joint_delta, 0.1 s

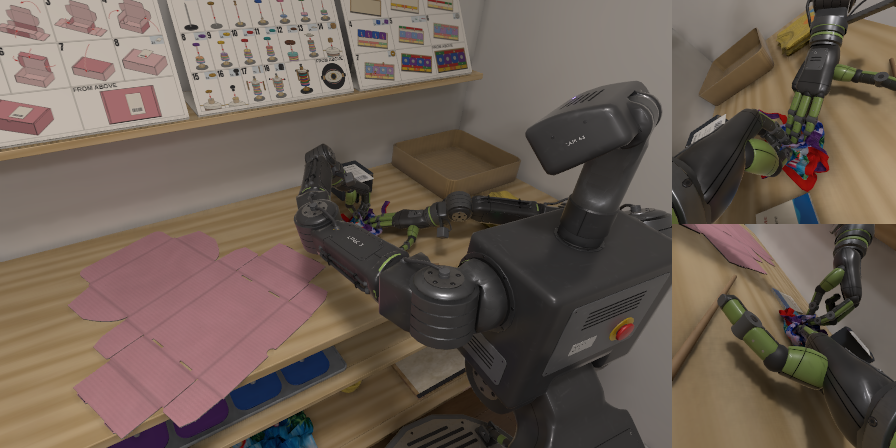R joints 56 35 -71 101 45 -42 19, 530 -25 721, 22 17 -96, 64 72 27, 96, tips 120 35 37, 26 140 101, 4 151 104, -17 140 102, -24 37 55. L joints 81 15 -75 43 109 -74 -55, 608 64 793, -10 -2 -99, -19 98 0, 0, tips 17 -45 121, 22 -59 126, 4 -51 122, -10 -43 56, -22 -42 51. Torso joints 265. Base. Camera -291 546 1466, 75 -34 -57, -40 -91 2

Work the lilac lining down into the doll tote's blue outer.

R502499499498503497499499i500500500m500498501r500499501l500500500 L506499502499499499515500t504469481i498524489m501514492r500500500l501500501
